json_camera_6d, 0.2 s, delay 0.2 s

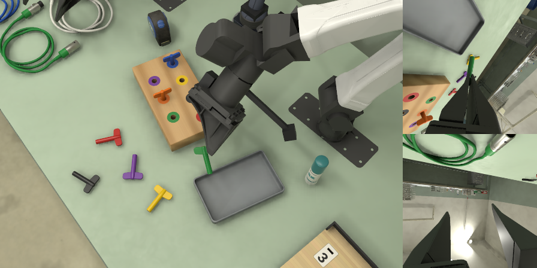R -349 -277 905, -47 88 -2, 88 47 4, 75. L 22 28 767, -54 72 43, -38 25 -89, 3. Camera 795, -2 -46 -89
{"right": {"position": [-0.349, -0.277, 0.905], "rotation": [-0.043, -0.004, 0.999, 0.883, 0.467, 0.040], "gripper": 0.075}, "left": {"position": [0.022, 0.028, 0.767], "rotation": [0.750, 0.648, -0.136, -0.379, 0.252, -0.890], "gripper": 0.003}}

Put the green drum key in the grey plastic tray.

{"right": {"position": [-0.349, -0.277, 0.905], "rotation": [-0.043, -0.004, 0.999, 0.883, 0.467, 0.040], "gripper": 0.075}, "left": {"position": [0.040, 0.060, 0.763], "rotation": [0.643, 0.667, -0.376, -0.574, 0.095, -0.814], "gripper": 0.000}}
